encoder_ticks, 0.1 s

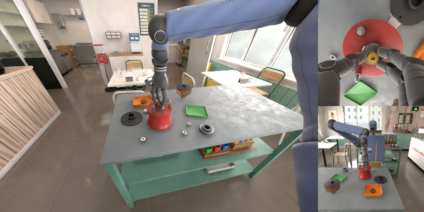R joints 128 29 -109 114 -77 30 150, 663 -84 1000, 0 0 -100, 92 39 0, 22, tips 0 -23 177, 15 21 177, -15 22 178. Torso joints 502. Camera 144 -15 1336, 82 -10 -57, -12 -99 0
3508,2377,804,3343,1174,2390,3749,22,0,-23,177,15,21,177,-15,22,178,502

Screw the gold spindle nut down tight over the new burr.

3524,2373,783,3344,1194,2399,3489,23,0,-23,177,15,22,178,-15,22,178,501
